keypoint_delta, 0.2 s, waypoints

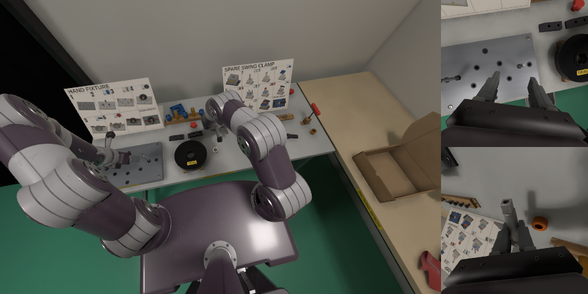R 25 805 564, 35 80 49, -86 48 -17, 19. L -422 715 311, 6 92 38, 99 0 -15, 60. Base. Camera 880, 0 89 46, 100 0 0

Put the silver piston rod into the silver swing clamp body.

R516504497467488534515477525 L500500500501499499501499500 B500501500
